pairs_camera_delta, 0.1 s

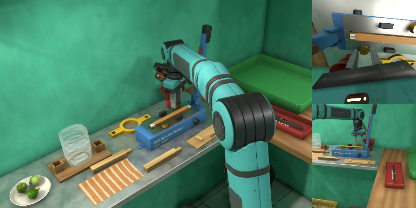R 84 -6 1360, 7 84 53, -56 47 -68, 33. Camera 1656, -7 -84 -53

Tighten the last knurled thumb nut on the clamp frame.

position x=+0 y=+0 z=+0 rotation rx=-2.0 ry=-24.2 rz=-15.0
